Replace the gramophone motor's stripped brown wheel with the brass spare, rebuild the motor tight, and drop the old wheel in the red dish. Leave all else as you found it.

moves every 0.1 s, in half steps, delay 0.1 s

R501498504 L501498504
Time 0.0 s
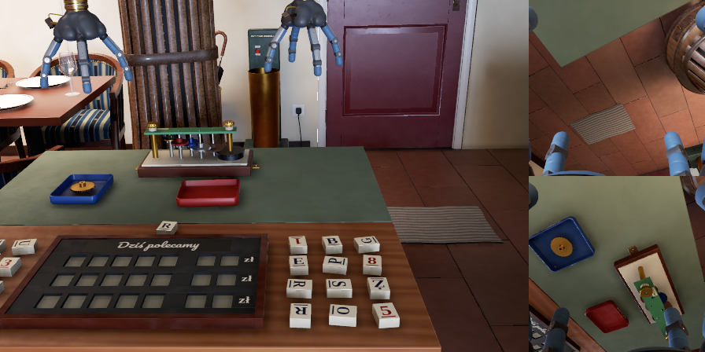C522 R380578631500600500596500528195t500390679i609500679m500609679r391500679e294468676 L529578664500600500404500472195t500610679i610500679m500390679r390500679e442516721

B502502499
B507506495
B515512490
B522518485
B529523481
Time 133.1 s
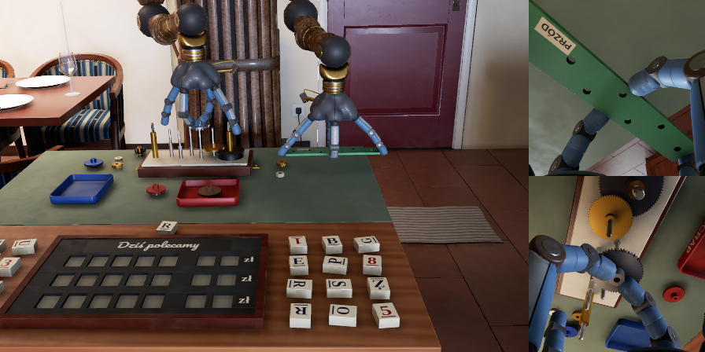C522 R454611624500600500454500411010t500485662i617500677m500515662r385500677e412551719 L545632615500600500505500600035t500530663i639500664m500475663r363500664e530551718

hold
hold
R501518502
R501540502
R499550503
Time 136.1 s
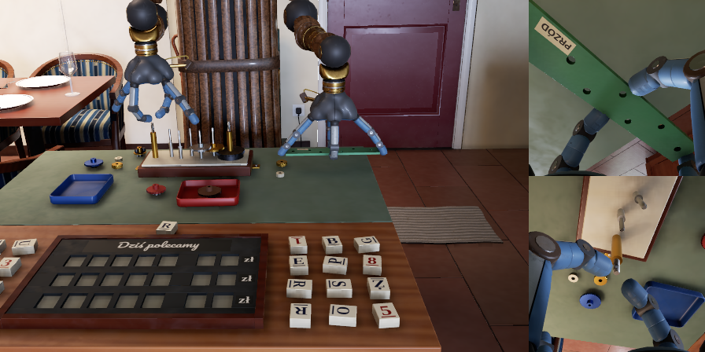C522 R420608628501600500446500416022t500479663i645500658m500521663r355500658e408551731 L545632615500600500505500600035t500530663i639500664m500475663r363500664e530551718

R397542514500510500500
R400550515499510503500
R404554514499508503500
R406556514499508503500
R409554512499510503500
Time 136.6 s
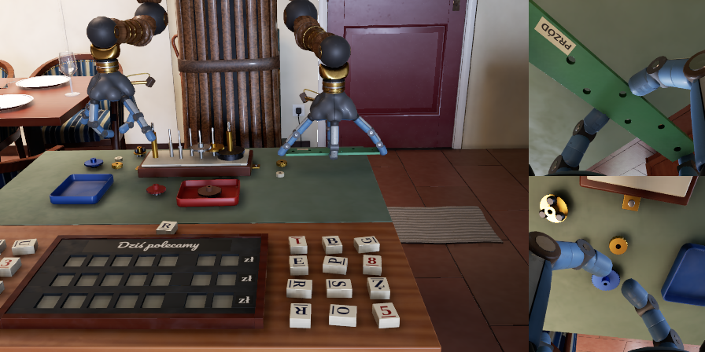C522 R393620632501600500439501421022t500479663i645500658m500521663r354500657e407551735 L545632615500600500505500600035t500530663i639500664m500475663r363500664e530551718

R424544512498508501500
R444532510498506501500
R470518505
hold
R501498502501500502500
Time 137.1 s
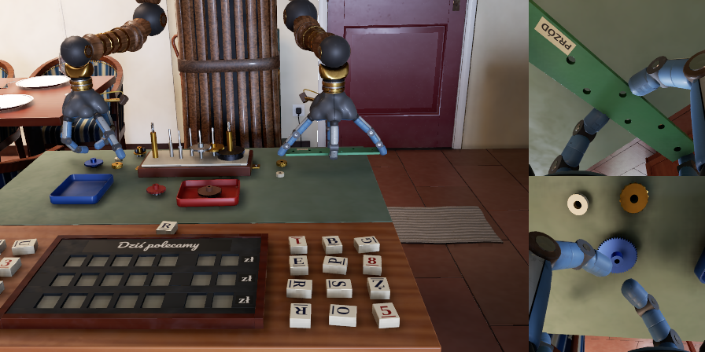C522 R375631634501600500434500425022t500479663i645500658m500521663r354500657e407551733 L545632615500600500505500600035t500530663i639500664m500475663r363500664e530551718

hold
R503502501
R503520501
R503538501
R502540499
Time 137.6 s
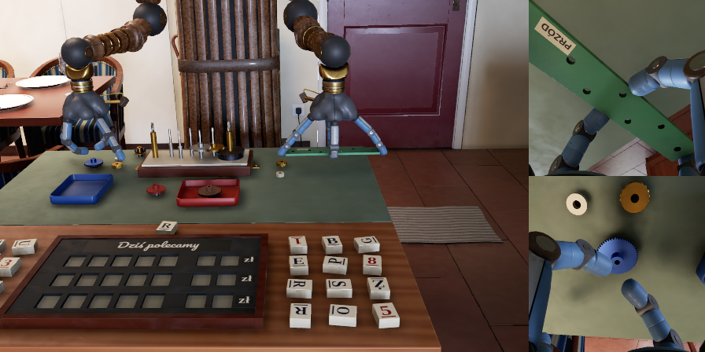C522 R375633634500600500434500425022t500479663i645500658m500521663r354500657e407551733 L545632615500600500505500600035t500530663i639500664m500475663r363500664e530551718

R501532502
R501516502
R501504502
hold
hold
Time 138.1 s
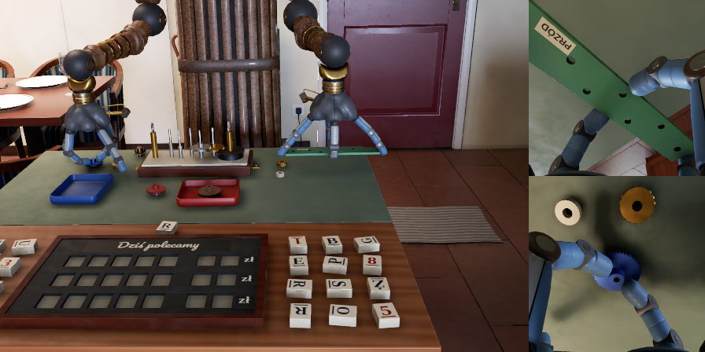C522 R375640634500600500434500425021t500480663i645500658m500521662r354500657e406551732 L545632615500600500505500600035t500530663i639500664m500475663r363500664e530551718

Rt500505500m500496500
hold
Rm500496500
Rt500504501m500496501
Rt500500501m499500500
Rt500501499i498500502m500497498r502500502
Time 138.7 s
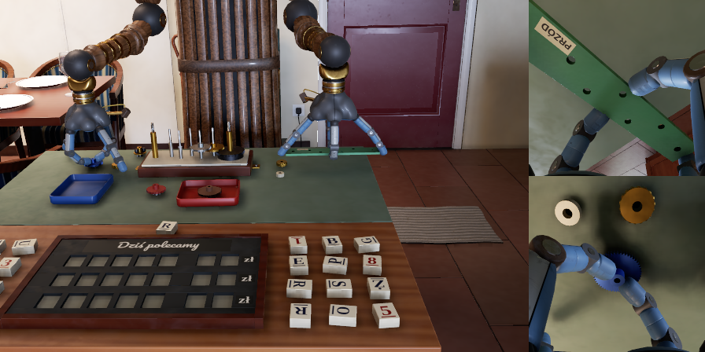C522 R375640634500600500434500425012t500485663i645500658m500517663r354500657e406551732 L545632615500600500505500600035t500530663i639500664m500475663r363500664e530551718

Rt500503497i494500505m500494495r506500505
Rt500504496i492500506m500493494r508500506
Ri492500506m500493495r508500506
Ri492500506m500493496r508500506
Rt500504498i492500505m500494497r508500506
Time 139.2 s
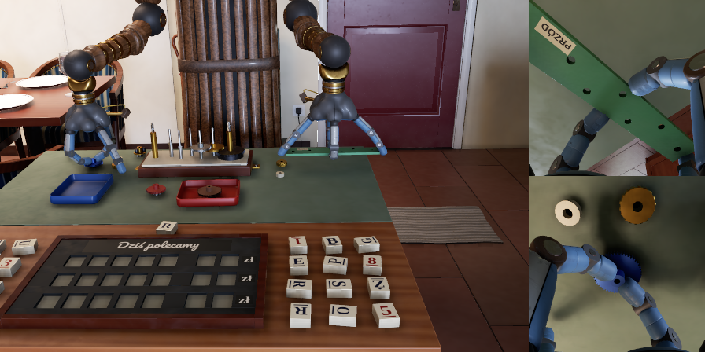C522 R375640634500600500434500425010t500486661i638500663m500516661r361500663e406551732 L545632615500600500505500600035t500530663i639500664m500475663r363500664e530551718

Ri492500505r508500505
Ri492500505r508500505
R499492503i492500504r508500505
R499482503i493500504m500493496r508500504
R509464501500498500500i493500504r508500504
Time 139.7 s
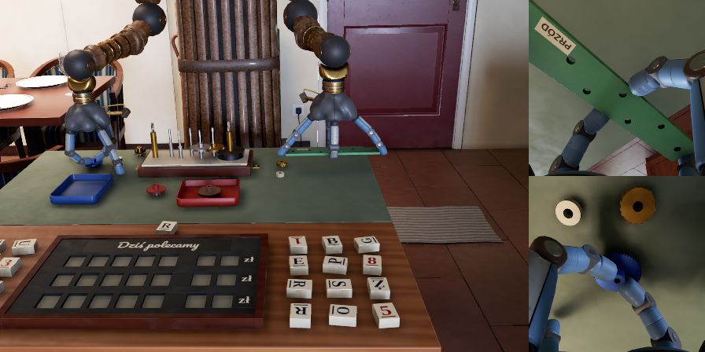C522 R375640634500600500434500425010t500486662i627500671m500516662r373500671e406551732 L545632615500600500505500600035t500530663i639500664m500475663r363500664e530551718

R525444498500494500500r507500504
R546430498500490500500i495500503
R565426498500488500500t500505497i494500503r504500503
R578426496500488500500
R583426496500488500500
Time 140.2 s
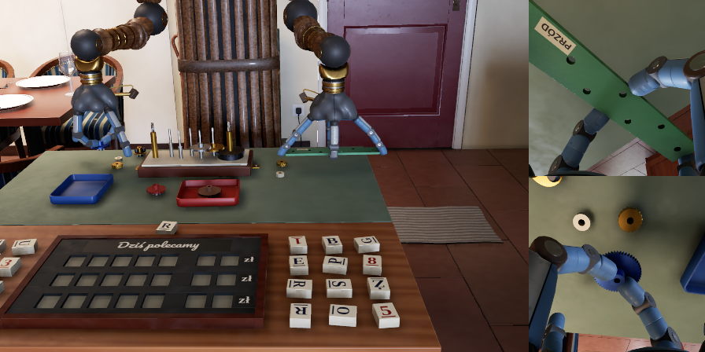C522 R384625633500600500439500421010t500486662i618500675m500516662r382500676e407551736 L545632615500600500505500600035t500530663i639500664m500475663r363500664e530551718

R587430495502488499500
R589436495502486499500
R594444493501486497500
R601456495501488497500
R606470495502488499500
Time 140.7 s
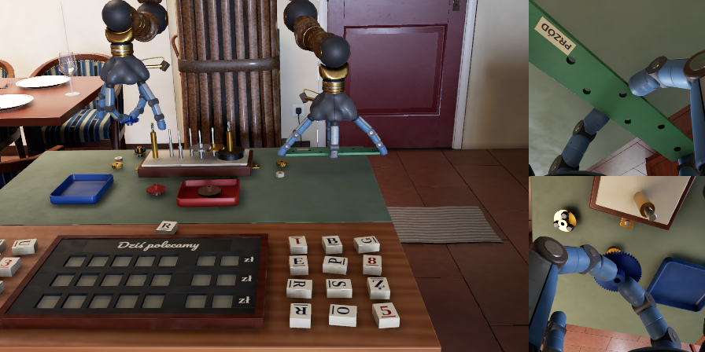C522 R408607632500600500449499414010t500486662i615500677m500516662r383500677e408551735 L545632615500600500505500600035t500530663i639500664m500475663r363500664e530551718

R606484495500488500500
R603496494499488498500
R599504495499488498500
R587514495499488498500
R568528497499490498500
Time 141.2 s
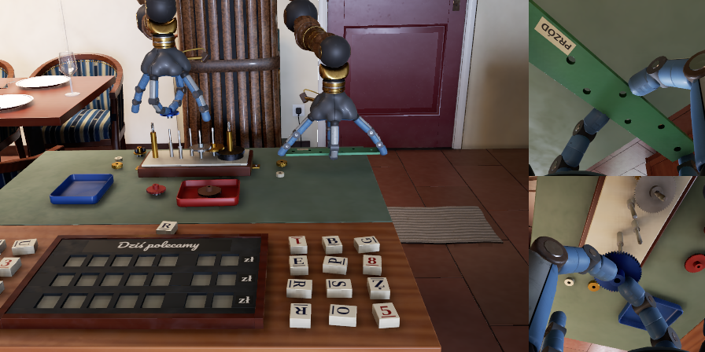C522 R437603630499600500459500409010t500486662i615500677m500516662r383500677e409551729 L545632615500600500505500600035t500530663i639500664m500475663r363500664e530551718

R544530500499494498500
R519518500499496498500
R501508502
hold
hold
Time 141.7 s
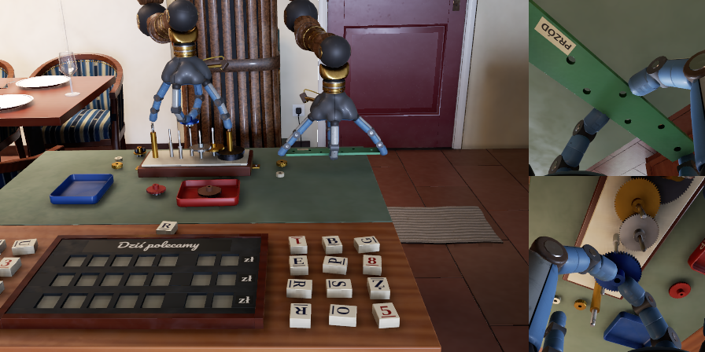C522 R447609629499600500464500407010t500486662i615500677m500516662r383500677e411551726 L545632615500600500505500600035t500530663i639500664m500475663r363500664e530551718

hold
R501500502
R501502504
R499504504
R499506503
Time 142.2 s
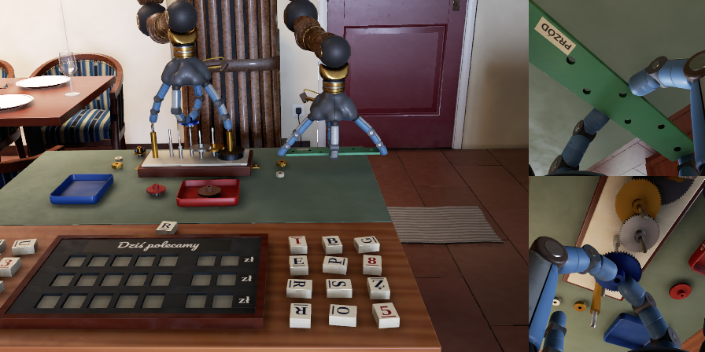C522 R447610630500600500464500407010t500486662i615500677m500516662r383500677e410551726 L545632615500600500505500600035t500530663i639500664m500475663r363500664e530551718

R498506501
R498504501
R499502503
hold
hold
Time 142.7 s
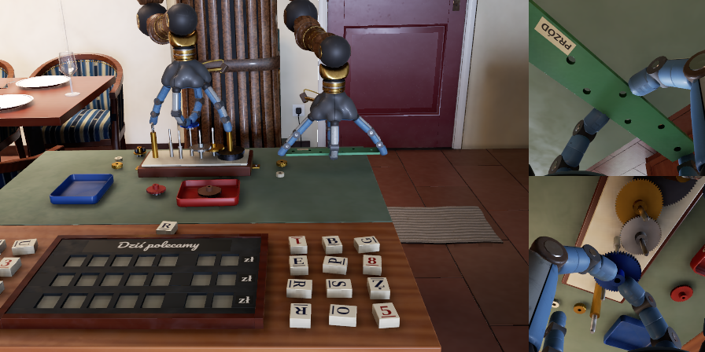C522 R447612630500600500464500407010t500486662i615500677m500516662r383500677e410551727 L545632615500600500505500600035t500530663i639500664m500475663r363500664e530551718

hold
R498516501
R498536501
R499544503
R501542502
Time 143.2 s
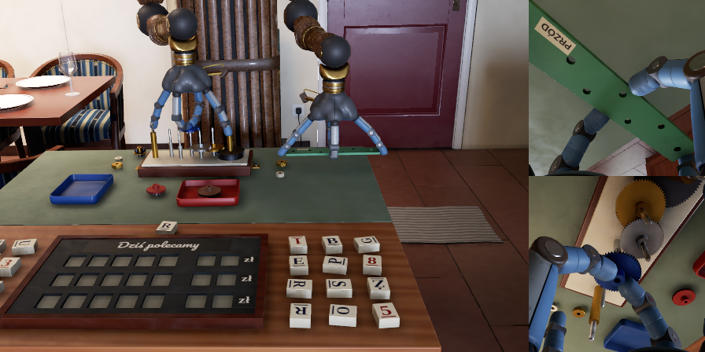C522 R447616630500600500464500407010t500486662i615500677m500516662r383500677e410551727 L545632615500600500505500600035t500530663i639500664m500475663r363500664e530551718

R501538502
R499530503
R499516503
hold
hold
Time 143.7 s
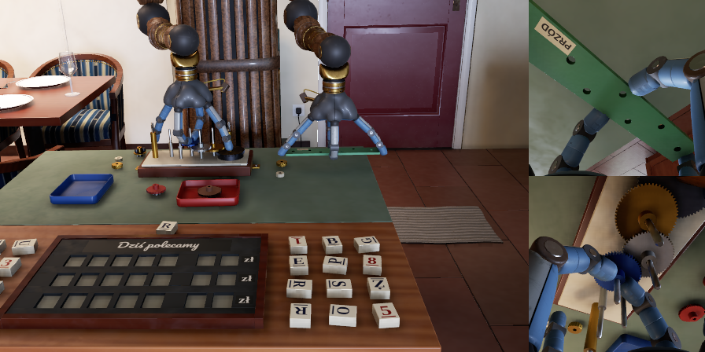C522 R447625630500600500464500407010t500486662i615500677m500516662r383500677e410551727 L545632615500600500505500600035t500530663i639500664m500475663r363500664e530551718

Rt500503498m500495497r501500500
R498500501500498500500t500501499m500498499
R498500501500500500500t500499500m500501500r499500500
R499498503500504500500t500499500r499500500
R499498503500502500500t500498500m500502500
R499494503t500497500m500503500
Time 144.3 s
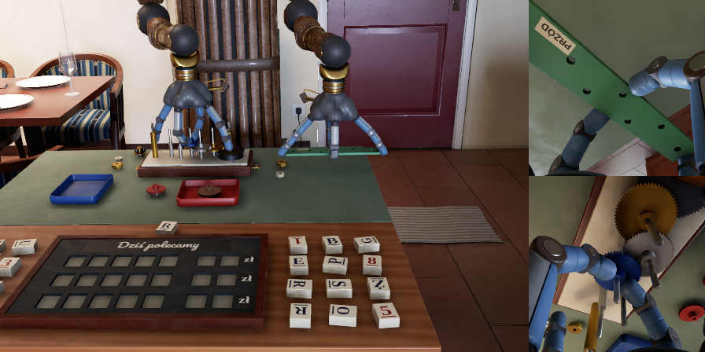C522 R447625630500600500463500407013t500485663i615500677m500517663r383500677e410551727 L545632615500600500505500600035t500530663i639500664m500475663r363500664e530551718

R499476503t500496500m500504500
R501456502t500496500i504500498r497500498
R500442500i515500492m500501500r485500491
R497440497500496500500i517500491r479500487
R488452476500484500500t500499500i521500487r478500486
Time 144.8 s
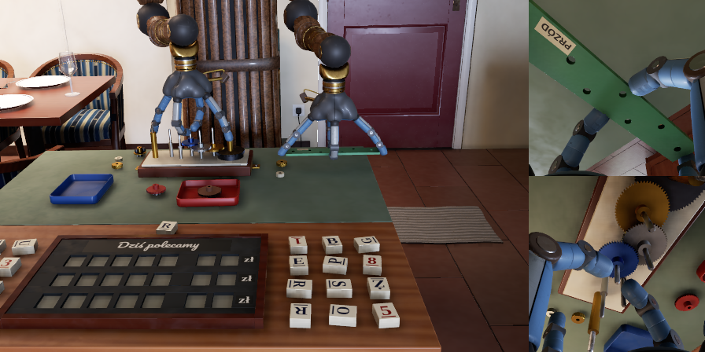C522 R447617630500600500463500407021t500480663i619500675m500521663r380500675e410551727 L545632615500600500505500600035t500530663i639500664m500475663r363500664e530551718

R480470452500470500500i517500488r486500490
R475494436502464499500i512500491r491500493
R474510431502462499500i508500494r496500496
R474520431500462500500
R472524433498462501500r496500496
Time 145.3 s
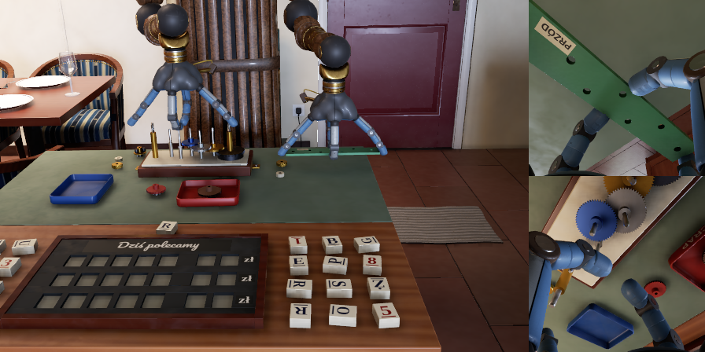C522 R443611617500600501489501401022t500479663i644500659m500521662r358500661e412551715 L545632615500600500505500600035t500530663i639500664m500475663r363500664e530551718

R473528435498462501500r495500496
R475532436498462501500
R475536436498464501500
R475538436497464499500
R476538438497462499500
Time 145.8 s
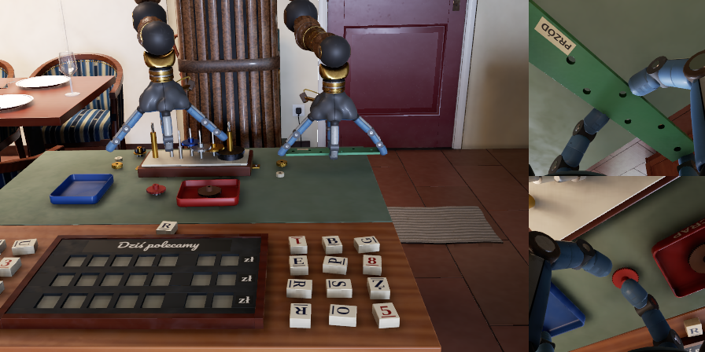C522 R436620598500600501525501403022t500479663i646500658m500521662r354500658e413548699 L545632615500600500505500600035t500530663i639500664m500475663r363500664e530551718

R475538443498464501500
R479536448498468501500
R482530457497472499500
R491516478497484499500
hold
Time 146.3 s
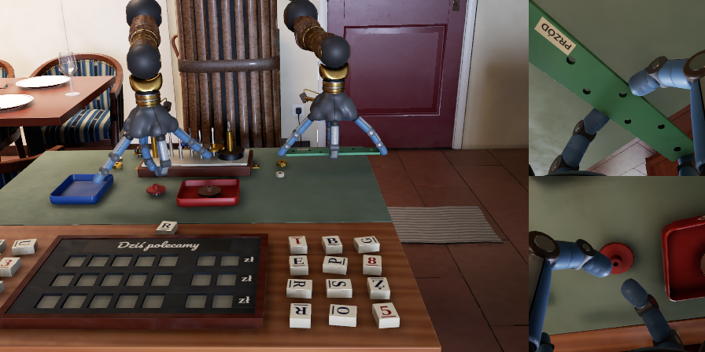C522 R430630582500600501555501416022t500479663i646500658m500521662r354500657e412542684 L545632615500600500505500600035t500530663i639500664m500475663r363500664e530551718

R499498503498500501500
hold
R501502502
R501520502
R501538502
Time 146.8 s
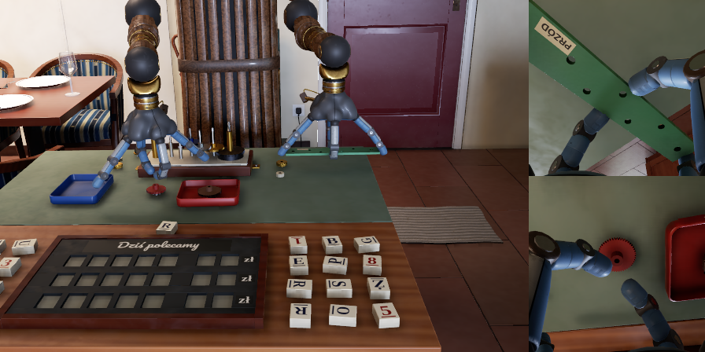C522 R429631582500600500557500418022t500479663i646500658m500521662r354500657e412542683 L545632615500600500505500600035t500530663i639500664m500475663r363500664e530551718

R499540503
R499530503
R499516503
hold
hold
